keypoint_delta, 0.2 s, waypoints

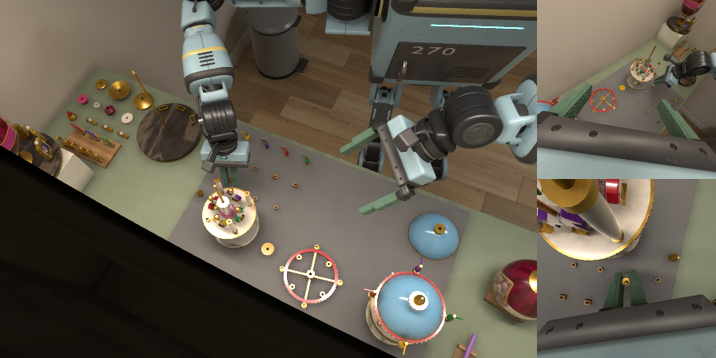R -189 975 438, -2 94 -34, -100 1 8, 11. L 94 685 304, -75 64 -16, -20 0 98, 110. Base. Camera 1051, -9 91 41, 100 9 0

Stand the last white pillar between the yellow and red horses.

R500475501497501501506501500 L500500500 B500500500
